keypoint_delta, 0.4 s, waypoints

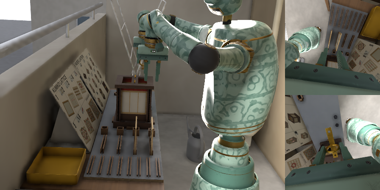R 22 373 1731, -1 100 -1, 100 1 0, 45. L 48 335 1265, -1 100 1, -100 -1 1, 30. Base. Camera 1415, 1 31 95, 100 -4 0

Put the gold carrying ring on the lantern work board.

R530600627508500502492500502 L500500500500500500500500500
